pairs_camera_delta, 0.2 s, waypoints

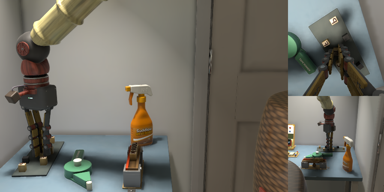R -280 145 863, 1 97 23, -91 -9 41, 12. Base. Camera 381, -1 -97 -24

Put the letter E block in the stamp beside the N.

position x=+0 y=-10 z=-3 rotation rx=+0.3 ry=-0.1 rz=-0.4 grip=-12 | base forward=+1 left=+0 turn_left=+0.0
